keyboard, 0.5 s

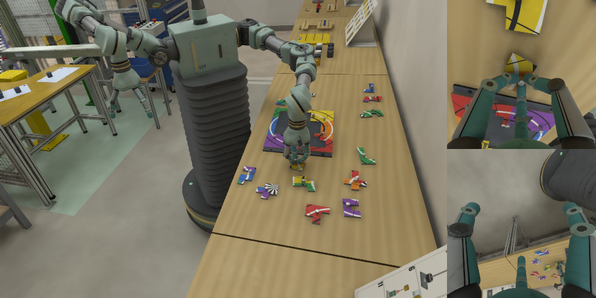R -377 497 961, 0 100 0, 94 0 35, 142, tips 0 -82 147, 71 41 147, -71 41 147. L 191 733 882, 0 100 0, -86 0 -51, 10, tips 0 13 147, 11 -7 147, -11 -6 147. Base. Camera 1578, -7 60 80, 99 11 0

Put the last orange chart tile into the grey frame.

L> d5 r34 w9 q8 x10 thumb 0 -6 -4 index -7 5 -4 middle 6 3 -4
